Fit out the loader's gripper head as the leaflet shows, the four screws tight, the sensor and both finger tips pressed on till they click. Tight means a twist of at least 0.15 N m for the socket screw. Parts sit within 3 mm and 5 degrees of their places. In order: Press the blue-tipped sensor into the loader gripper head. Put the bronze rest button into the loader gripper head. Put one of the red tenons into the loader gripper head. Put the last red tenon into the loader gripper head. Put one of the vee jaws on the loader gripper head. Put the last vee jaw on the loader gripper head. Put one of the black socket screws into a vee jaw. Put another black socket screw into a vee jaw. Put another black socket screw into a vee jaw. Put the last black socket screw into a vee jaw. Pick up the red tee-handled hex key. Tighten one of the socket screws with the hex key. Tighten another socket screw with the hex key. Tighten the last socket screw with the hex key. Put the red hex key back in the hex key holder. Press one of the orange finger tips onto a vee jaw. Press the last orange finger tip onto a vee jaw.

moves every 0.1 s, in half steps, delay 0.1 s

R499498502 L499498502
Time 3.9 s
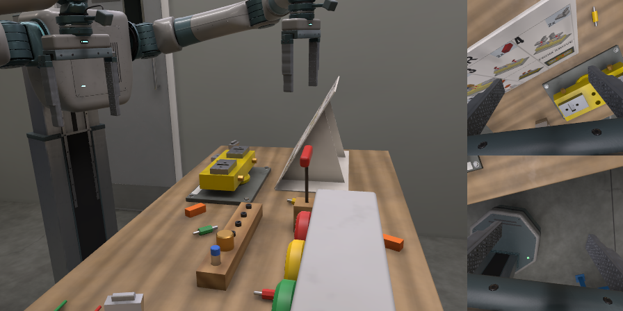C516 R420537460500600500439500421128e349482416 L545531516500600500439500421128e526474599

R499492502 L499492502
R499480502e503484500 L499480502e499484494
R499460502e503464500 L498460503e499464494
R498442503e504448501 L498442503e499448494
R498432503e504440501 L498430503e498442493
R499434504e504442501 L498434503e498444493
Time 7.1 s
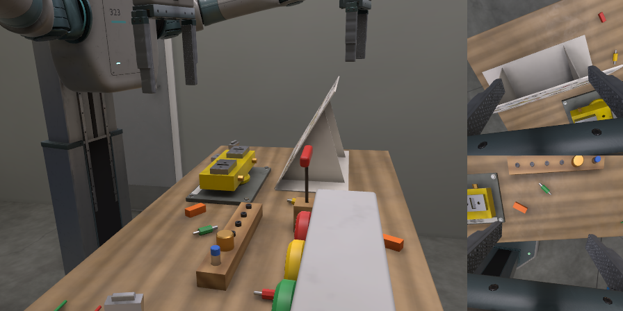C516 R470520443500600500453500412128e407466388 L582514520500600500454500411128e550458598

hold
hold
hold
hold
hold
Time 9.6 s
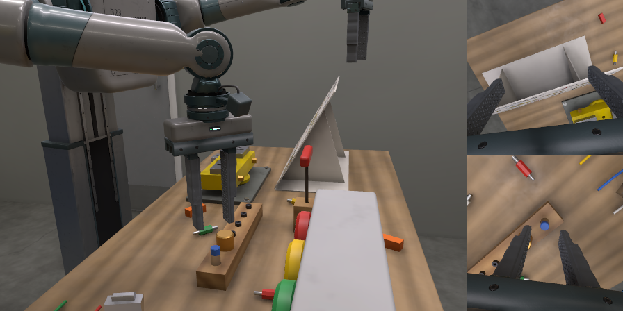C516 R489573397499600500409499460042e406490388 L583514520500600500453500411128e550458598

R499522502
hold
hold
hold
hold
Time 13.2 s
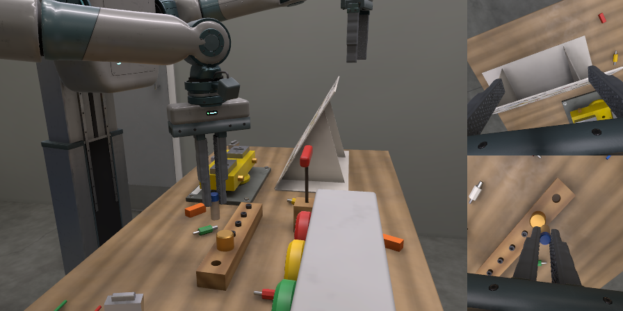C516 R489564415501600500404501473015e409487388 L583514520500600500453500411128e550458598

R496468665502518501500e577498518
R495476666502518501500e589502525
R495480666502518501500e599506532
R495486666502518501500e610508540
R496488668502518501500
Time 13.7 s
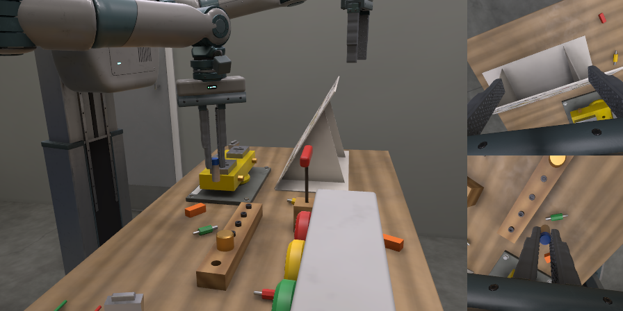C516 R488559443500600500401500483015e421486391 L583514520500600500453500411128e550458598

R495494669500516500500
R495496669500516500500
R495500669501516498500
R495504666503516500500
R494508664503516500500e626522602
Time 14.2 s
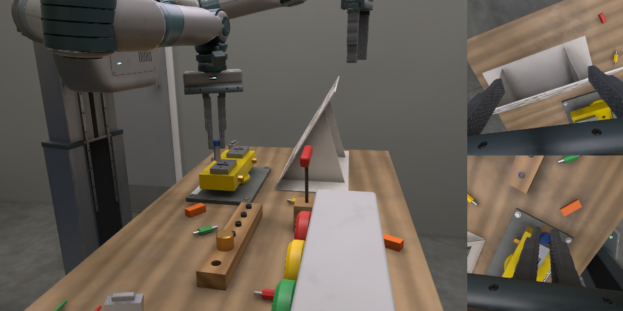C516 R488558479500600499400500496015e451490407 L583514520500600500453500411128e550458598

R495514656502518501500
R494520641500516500500
R496526622500514500500
R496532595501512498500
R495538569501510498500
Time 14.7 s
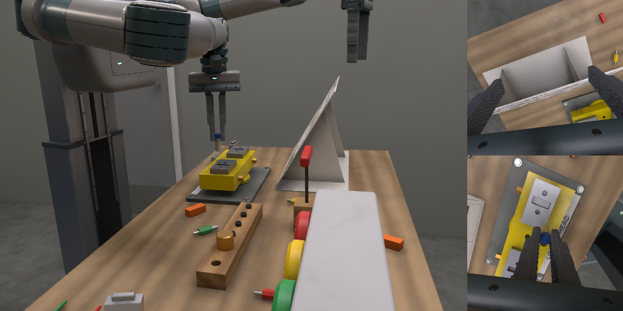C516 R488561505500600499400500506015e469494424 L583514520500600500453500411128e550458598

R495534544
R495528524501504498500
hold
R498508503
hold
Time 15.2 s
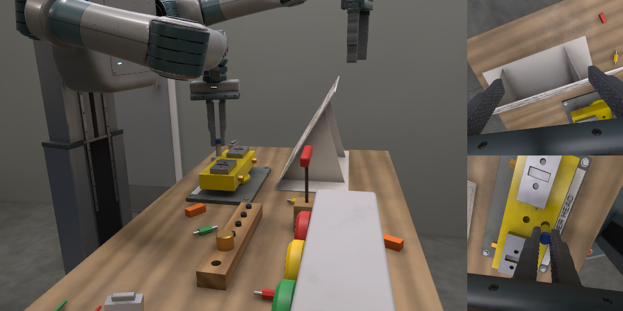C516 R487568515500600500401500511015e474500432 L583514520500600500453500411128e550458598

hold
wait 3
R497498498
R495500496
hold
hold
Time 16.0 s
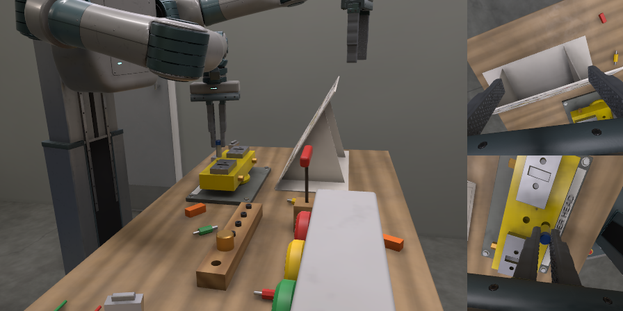C516 R487568515501600500401501511015e474501432 L583514520500600500453500411128e550458598

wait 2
R498502499
R498508499502502501500
R498512499
R498514499
R497516500500500500500
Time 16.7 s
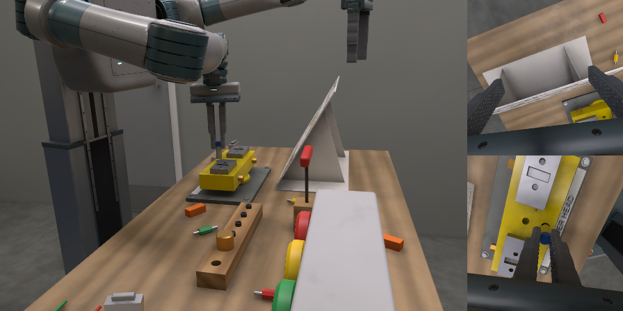C516 R487569515500600500401500511015e473502431 L583514520500600500453500411128e550458598

R497516500
R497512500
hold
hold
hold
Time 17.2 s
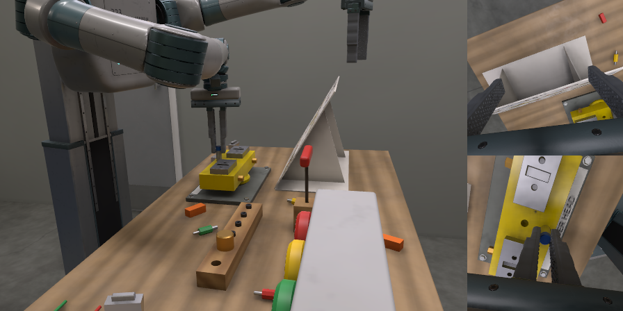C516 R487572515500600500401500511015e473504431 L583514520500600500453500411128e550458598

hold
R497508500
R497516500
R497524500
R497526500
R498524499
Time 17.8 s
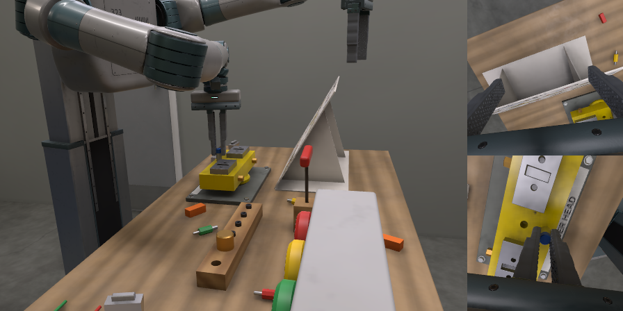C516 R487575515500600500401500511015e472505432 L583514520500600500453500411128e550458598

R498520499
R498520499
hold
hold
R498514499
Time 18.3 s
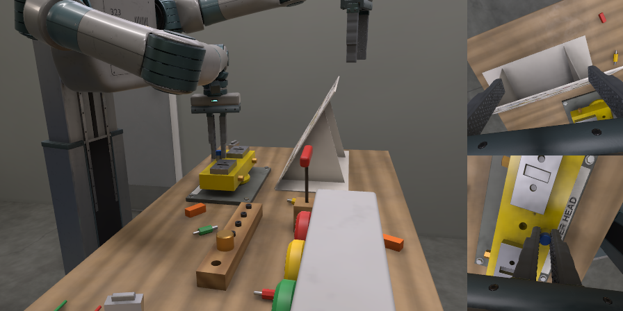C516 R487576515500600500401500511015e472506432 L583514520500600500453500411128e550458598

hold
hold
R498508499
R497502500
R497498500
R497494500
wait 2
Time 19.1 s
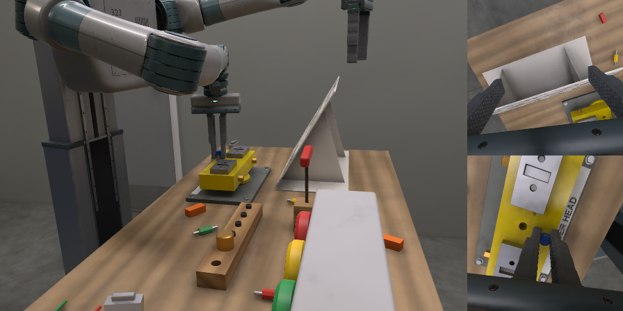C516 R487576515500600500401500511015e472507432 L583515520500600500453500411128e550458598

hold
R497496500
R498500499500500500513
hold
hold
hold
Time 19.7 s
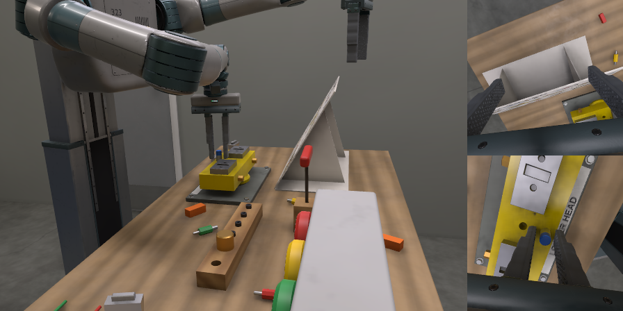C516 R487576515500600500401500511028e472506432 L583514520500600500453500411128e550458598

R497498500
R497486500
R497474500
R498460493
R498452483500498500500
R499456454500496500500
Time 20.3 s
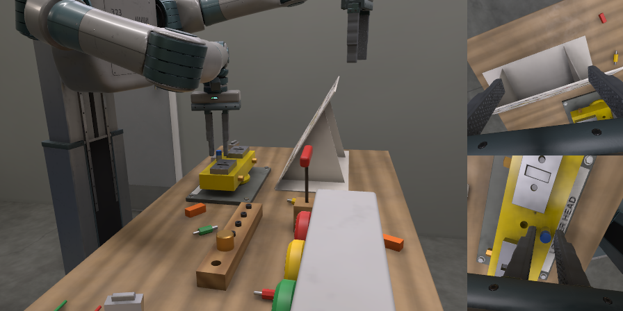C516 R487573514500600500401500511028e472503431 L583514520500600500453500411128e550458598

R502464421500494500500
R503476382500492500500
R504484355500492500500
R506490336500490500500e382462384
R505492331500490500530
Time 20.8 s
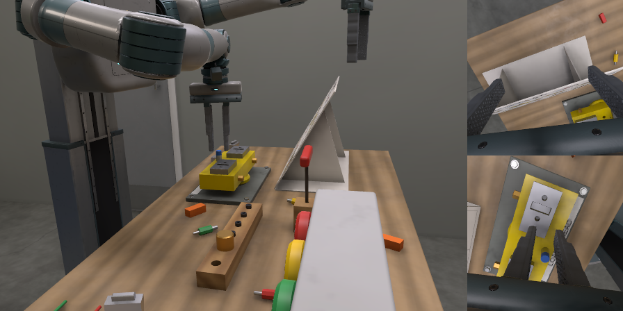C516 R488567499500600500400500507028e463498418 L583514520500600500453500411128e550458598

R504496328500490500500
R506498326498490499500
R506500326498490499500
R506502326498490499500
R507506328500490500500
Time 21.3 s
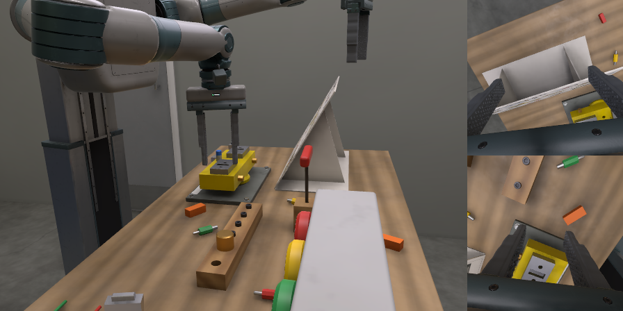C516 R490567465500600501400500500058e437492399 L583514520500600500453500411128e550458599

R507510328498490499500e402484461
R506514332498490499500e417484470
R506518336497490500500
R503522352497490500500
R503528370498492499500
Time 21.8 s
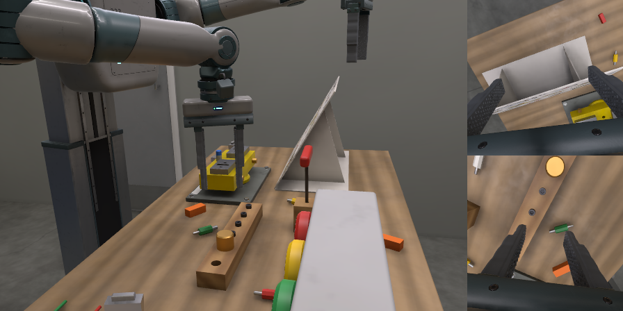C516 R492569429500600501400500493058e416489390 L583514520500600500453500411128e550458598

R503534397498492499500
R502538424
R502534451
R500528473498498499500
hold
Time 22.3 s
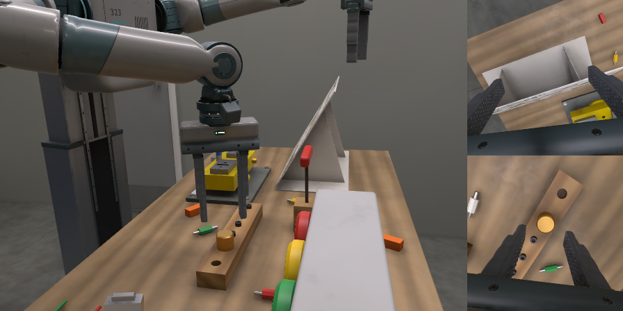C516 R492576412500600501401500489058e412491389 L583514520500600500453500411128e550458598

hold
hold
hold
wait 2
R499498504
R501498506
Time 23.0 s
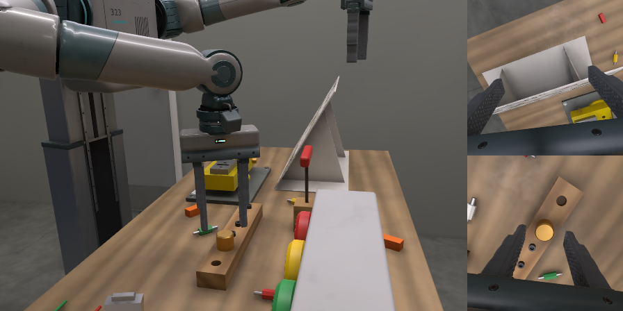C516 R492578410500600500401500488058e411492389 L583514520500600500453500411128e550458598

hold
hold
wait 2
R498506503
R498514503
R498524503
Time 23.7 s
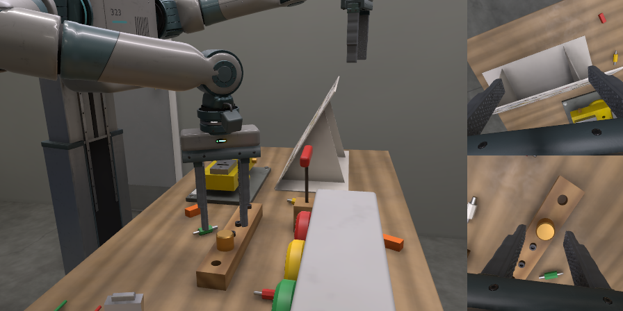C516 R493578410500600500401500488058e412492389 L583514520500600500453500411128e550458598

R499530502499498502500
R499528502
R499522502
R499512502498500499500
R498506503498500499460
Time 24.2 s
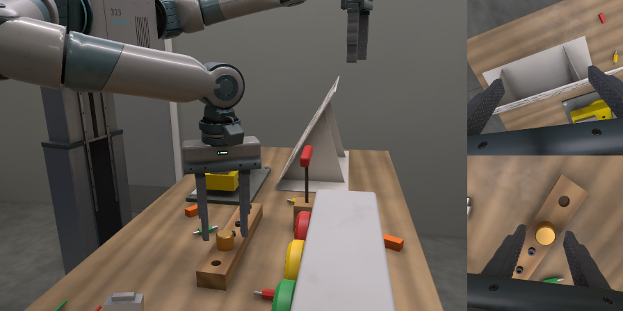C516 R492584410499600500401499487058e413495390 L583514520500600500453500411128e550458598

R498500503498500499460
R499498502500500500460
R500498503501500498490
R500496503500500500490
R499486502500500500490
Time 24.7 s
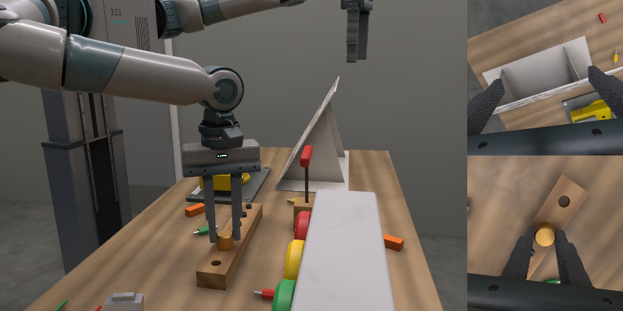C516 R492584410500600500401500487031e413495390 L583514520500600500453500411128e550458598

R499472502
R500450503500498500500
R498432509
R499418524500494500500
R500410543500490500500
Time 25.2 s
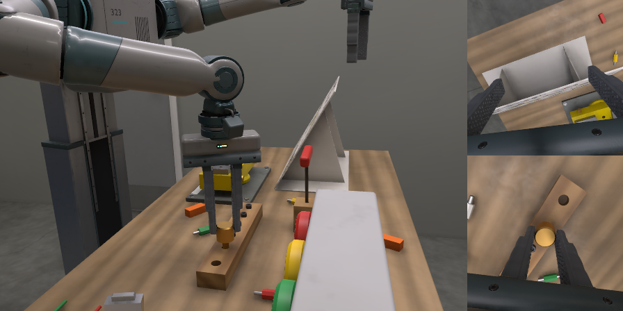C516 R493579411500600500401500487031e412492389 L583514520500600500453500411128e550458598

R501414571500486500500e522464501
R503420595500484500500e538466506
R503434622500482500500e552474511
R501444641500480500500e567482518
R503456655500480500500e584488525
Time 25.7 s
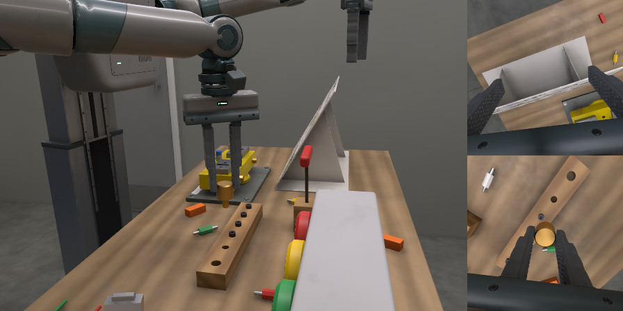C516 R493562427500600500403500477031e418485390 L583514520500600500453500411128e550457598

R503466662502480501500e598490533
R503474665502482501500
R503480665502482501500
R502486667500482500500
R502490667500482500500
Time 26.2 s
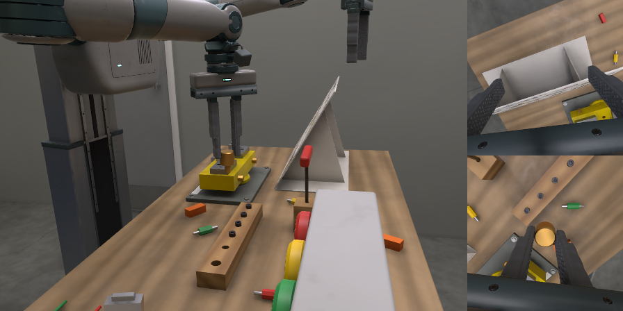C516 R494557455500600500406500466031e434484396 L583514520500600500454500411128e550458598

R502496667500482500500
R500500666502482501500
R501506661502482501500
R500512656503482500500
R501520638501484498500
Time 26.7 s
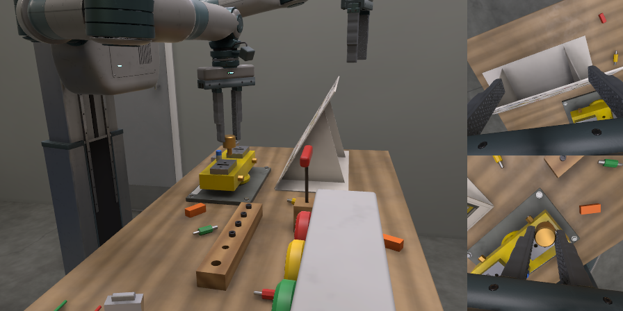C516 R495557487500600499411499455031e458486412 L583514520500600500453500411128e550458598

R500526620501486498500
R500532593501488498500
R499536567501490498500
R499534542502492501500
R497528520
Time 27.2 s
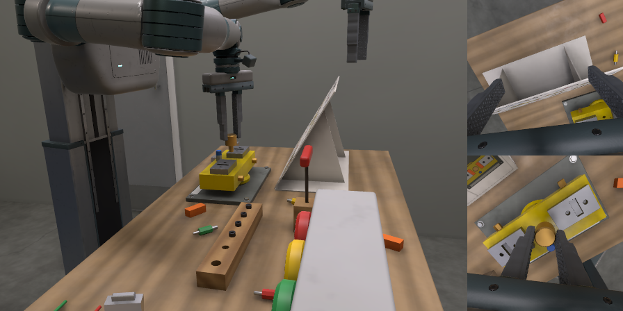C516 R496562510500600500416500446031e474491429 L583514521500600500453500411128e550458598

R497516508
hold
hold
R497498500
hold
hold
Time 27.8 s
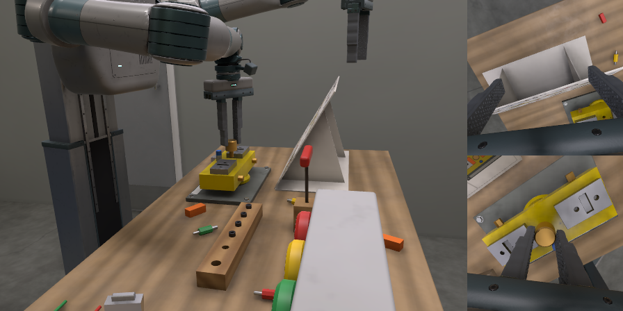C516 R496566513499600500417500445031e475494431 L583514520500600500453500411128e550458598

hold
hold
R495498496
Re497492498
hold
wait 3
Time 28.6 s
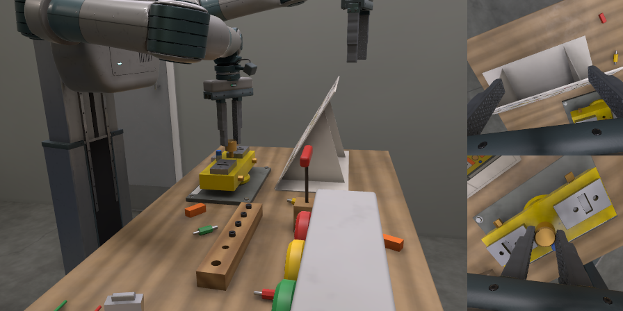C516 R496566512499600500417500445031e475493431 L583514520500600500453500412128e550458598

hold
R497502500
R497508500501498498500
R497512500
R497514500
R497514500
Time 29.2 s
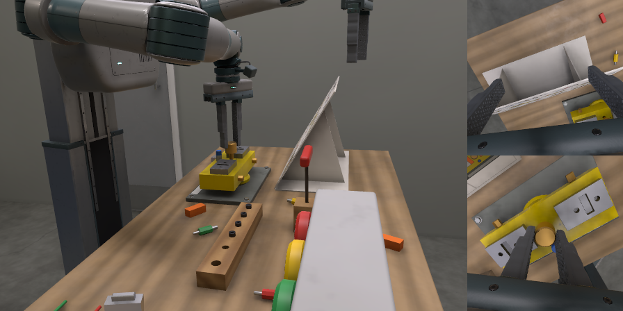C516 R496568512500600500417500444031e474494431 L583514520500600500453500411128e550458598

R497516500
hold
R497506500
hold
hold
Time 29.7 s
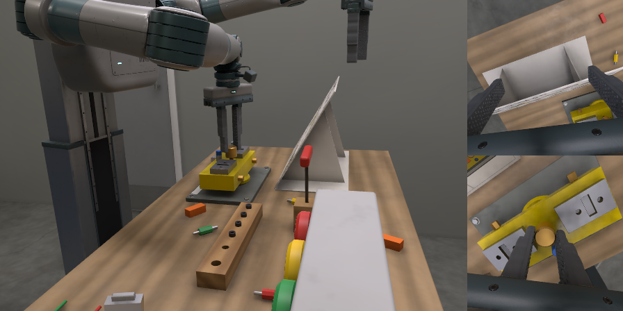C516 R496571512500600500417500444031e474496431 L583514520500600500453500411128e550458598

hold
R497506500
R497516500
R497522500
R498520499
hold
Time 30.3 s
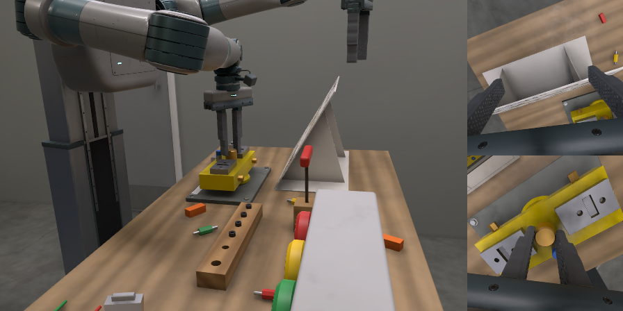C516 R496573512500600500417500444031e474498431 L583514520500600500453500411128e550458598

hold
R497500500
hold
hold
R497502500500500500513
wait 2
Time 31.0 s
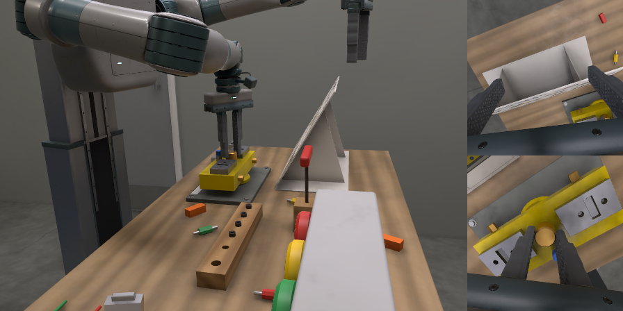C516 R496574512500600500417500444033e474499431 L583514520500600500453500411128e550458598

hold
R497492500
R497480500
R498452499
R498420499
R498390499
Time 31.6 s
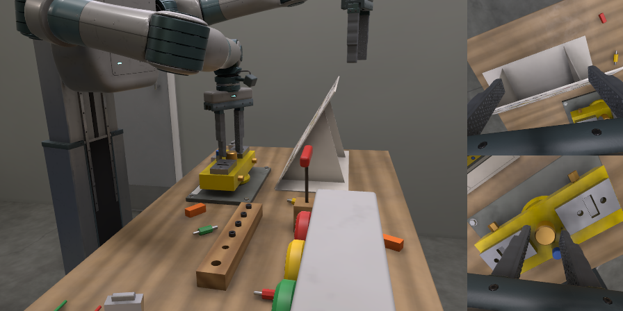C516 R496572512500600500417500444044e474497431 L583514520500600500453500411128e550458598

R497370500
R499370494500502500500
R502382487
R511410468500504500500
R524442448500508500500
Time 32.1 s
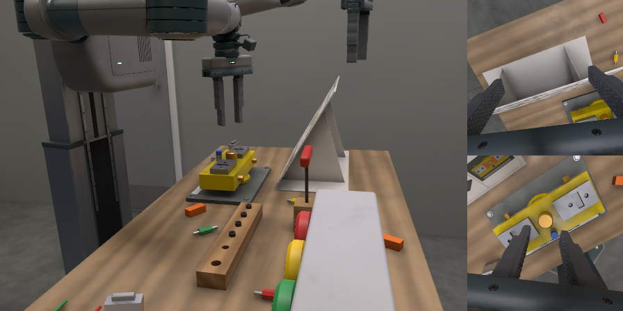C516 R496550512500600500417501444044e475482430 L583514521500600500453500411128e550458598

R539468422500512500500
R553486393500514500500
R566494369500516500500
R573498353500518500500
R577498348498518499494
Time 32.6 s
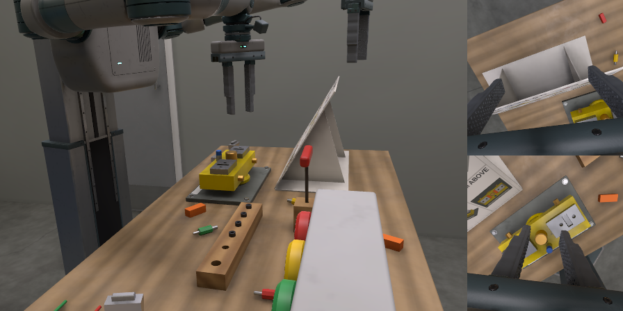C516 R505542496500600501413500450044e467478420 L583514520500600500453500411128e550458598

R580498345498520499500e447498450
R580498345498520499500e456496459
R581498343498520499500e464496471
R580498345498520499500e476500479
R580498345497520498500e486498489
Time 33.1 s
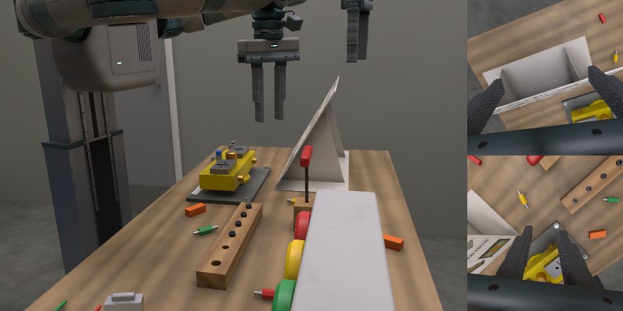C516 R520542466499600501407500462038e457478410 L583514520500600500453500411128e550457599

R578498346497520498500
R576498352497518498500
R571498363498516499500
R563498380498514499500
R553506400497512498500
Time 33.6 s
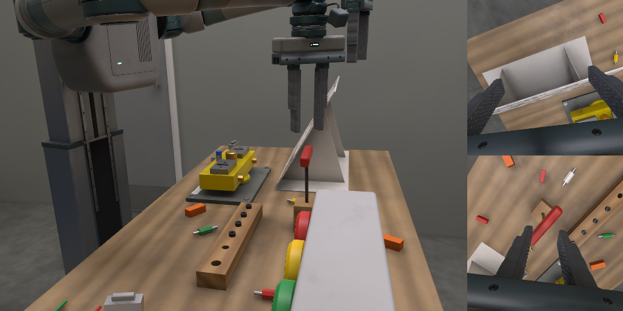C516 R536542437499600501403499474038e455477409 L583514520500600500453500411128e550458599

R542520421497510498500
R529550444497508498500
R518590466
R509624482
R503648492
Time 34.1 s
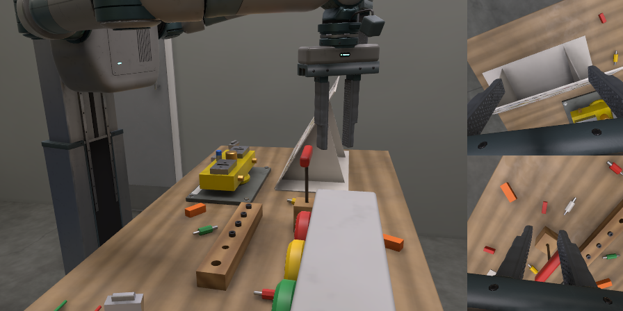C516 R544549421499600500402500481038e459480412 L583514520500600500453500411128e550458599

R500652500
R499642502
R496622502
R497602500
R496578502
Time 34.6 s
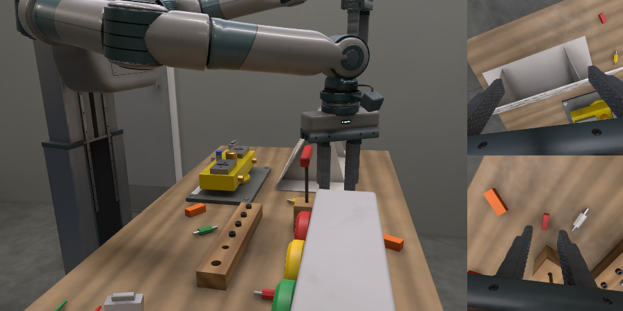C516 R545577420499600500402499481038e460495415 L583514520500600500453500411128e550458599

R499554502
R499532502
hold
hold
hold
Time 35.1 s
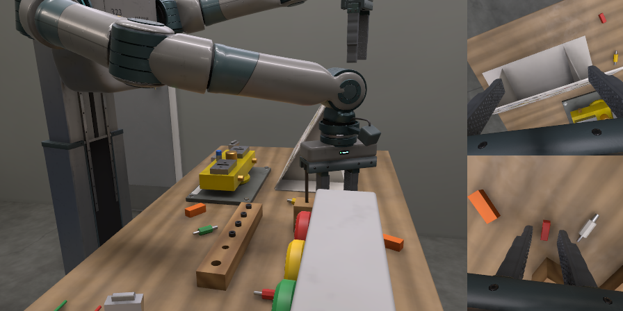C516 R545588420500600500402500481038e461501417 L583514520500600500453500411128e550458599

hold
R497504500
R497510500
R497520500
R497526500
R496524502
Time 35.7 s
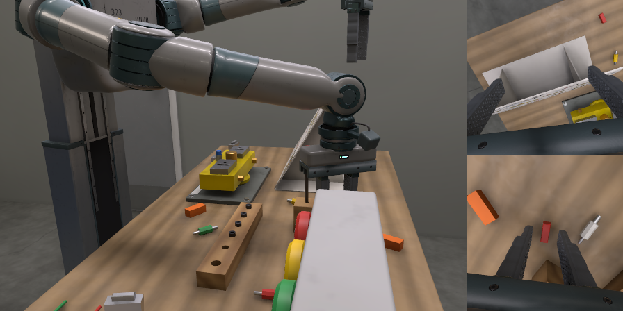C516 R545591420500600500402500481038e461503418 L583514520500600500453500411128e550458599

R496518502
R496510502
R497504500501500498462
hold
hold
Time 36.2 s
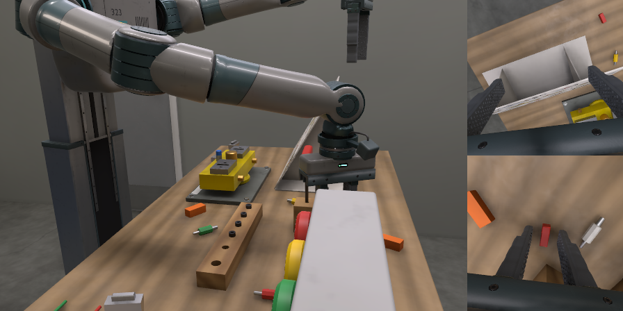C516 R545594420500600500402500481024e461504419 L583514520500600500453500411128e550458599

hold
R497494500
R497484500
R497466500
R499434502
R498402503
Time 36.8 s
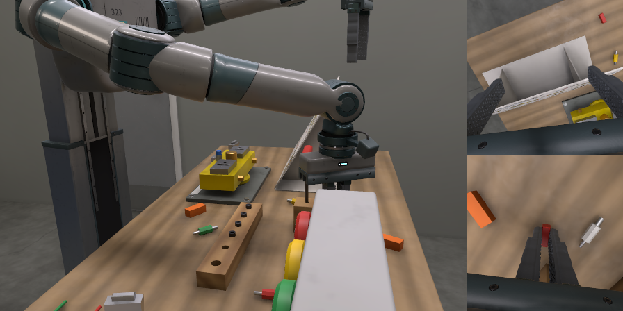C516 R545591420501600500402501481011e461502417 L583514520500600500453500411128e550458599

R496368502
R496344502
R497334500
R496334502
R495348506500498503500
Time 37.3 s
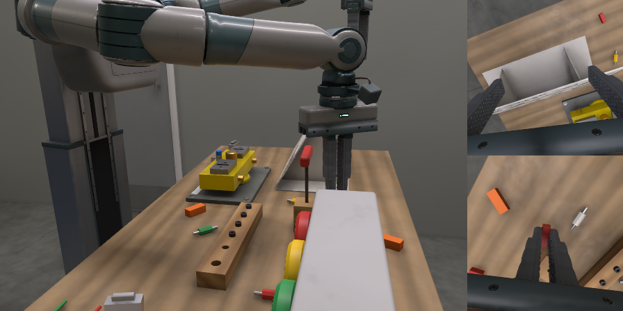C516 R545568420501600500402501481011e459491413 L583514520500600500453500411128e550458599

R490366510499496502500
R479400524499488502500
R467430540500482500500
R447462567502472501500
R431480591502462501500
